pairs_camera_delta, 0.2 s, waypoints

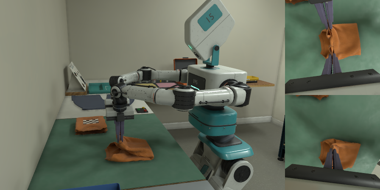R -133 186 1298, 3 99 10, 98 -5 20, 4. L -111 216 1173, -3 92 39, 98 -5 19, 5. Base. Camera 1416, 1 -97 -25

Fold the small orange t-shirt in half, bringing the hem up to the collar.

R: position x=-13 y=+22 z=+3 rotation rx=-0.4 ry=-1.1 rz=-0.1 grip=-4 | L: position x=-13 y=+23 z=+3 rotation rx=+0.8 ry=-1.6 rz=+0.4 grip=-5 | base forward=+0 left=+0 turn_left=+0.0
